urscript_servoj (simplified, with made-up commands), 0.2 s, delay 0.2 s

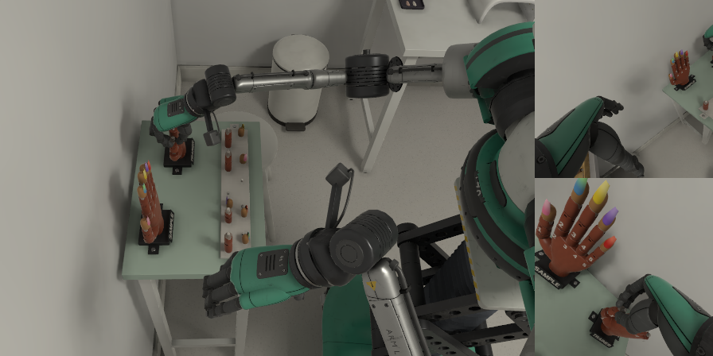R joints 59 24 -42 67 27 -69 15, 681 -217 147, 4 -20 -98, 99 14 1, 8, tips 15 35 124, 23 55 125, 6 62 125, -10 43 56, -22 42 51. L joints 72 55 -39 119 62 -101 47, 477 218 375, 0 0 -100, -100 0 0, 96, tips 15 12 123, 21 -106 124, 4 -106 125, -13 -107 122, -28 -104 102. Torso joints 293. Base. Camera 494 484 1023, -3 -58 -82, -100 -5 7
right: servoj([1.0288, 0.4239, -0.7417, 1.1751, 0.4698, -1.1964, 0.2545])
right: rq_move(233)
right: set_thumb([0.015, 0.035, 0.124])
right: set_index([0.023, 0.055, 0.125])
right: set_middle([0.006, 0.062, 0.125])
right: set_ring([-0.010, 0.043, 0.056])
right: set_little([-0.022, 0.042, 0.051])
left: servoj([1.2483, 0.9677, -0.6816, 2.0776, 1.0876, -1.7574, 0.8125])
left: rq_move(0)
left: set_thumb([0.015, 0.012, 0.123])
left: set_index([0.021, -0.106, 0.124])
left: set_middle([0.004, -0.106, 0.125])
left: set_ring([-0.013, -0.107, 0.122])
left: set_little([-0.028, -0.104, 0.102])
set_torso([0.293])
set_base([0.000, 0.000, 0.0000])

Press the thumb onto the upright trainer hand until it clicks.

right: servoj([1.0181, 0.4189, -0.7446, 1.1609, 0.4631, -1.1749, 0.2558])
right: rq_move(255)
right: set_thumb([0.015, 0.045, 0.121])
right: set_index([0.023, 0.052, 0.124])
right: set_middle([0.006, 0.054, 0.122])
right: set_little([-0.021, 0.041, 0.052])
set_base([0.000, 0.000, -0.0001])
